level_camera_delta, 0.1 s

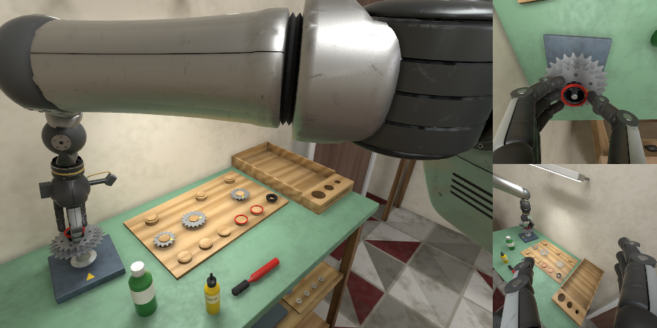R 352 66 749, -92 28 28, 19 -31 93, 126, tips 0 -75 145, 23 74 147, 0 74 147, -23 74 147. L -392 471 515, -14 99 -8, 58 2 -82, 38, tips 0 28 145, 23 -24 146, 0 -28 147, -23 -24 146. Base. Camera 603, 1 49 87, 100 -2 0

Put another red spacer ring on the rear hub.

R500500500500500500500 L499502499506500492485t500496499i500499500m500505499r500500500 B500500500
